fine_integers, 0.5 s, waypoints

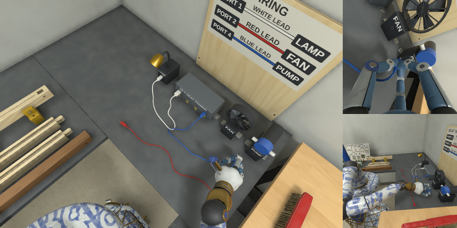R 666 -124 76, 87 16 -46, 39 -81 44, 2, tips 0 -12 144, 2 1 140, -11 8 145. Base. Camera 340 -65 826, 34 29 -90, 71 -70 4
66640,-12361,7646,23901,8796,15267,241,0,-1184,14424,183,105,13989,-1095,819,14526,0,0,0

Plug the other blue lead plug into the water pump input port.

70002,-16974,5678,24015,6141,14683,2545,-100,1716,12225,-1315,-695,12791,2107,-2081,10826,6,0,0
